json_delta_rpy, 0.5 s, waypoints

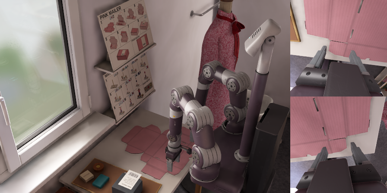R 300 -256 800, 0 5 -100, 0 -100 -5, 72. L 298 22 797, 0 -4 -100, 0 -100 4, 72. Base. Camera -304 1244 2151, 45 -70 -55, -84 -54 0

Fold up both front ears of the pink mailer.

{"right": {"position": {"x": -4.5, "y": 0.7, "z": -20.8}, "rotation": {"roll": 0.3, "pitch": -0.3, "yaw": -0.5}}, "left": {"position": {"x": -1.6, "y": 3.7, "z": -17.1}, "rotation": {"roll": -0.6, "pitch": 0.3, "yaw": 0.0}}, "base": {"forward": -0.1, "left": -0.1, "turn_left": 0.0}}
